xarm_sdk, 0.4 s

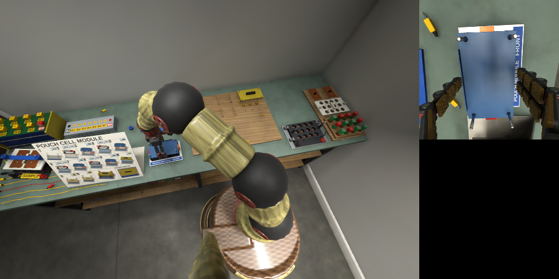R 446 427 68, 0 0 -100, -99 -12 0, 102. Camera 39 192 942, 45 -5 -89, -9 -100 0
arm.set_servo_cartesian([446.2, 427.5, 68.3, 179.9, 0.0, -83.3])
arm.set_gripper_position(660)

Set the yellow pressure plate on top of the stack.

arm.set_servo_cartesian([446.4, 427.4, 103.5, 179.8, 0.0, -83.3])
